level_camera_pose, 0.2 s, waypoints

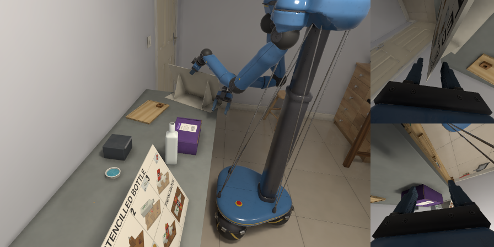R 255 677 1327, -31 79 -54, 87 0 -49, 76. L 84 510 1615, -30 68 67, -47 50 -72, 44. Base. Camera 773, 3 51 86, 100 -5 0
R564669582469579446587500451076 L521628654470568567453550428044 B500500500

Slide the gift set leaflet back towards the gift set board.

R564669582470579446587500451076 L520629655469568567453550428000 B501499500
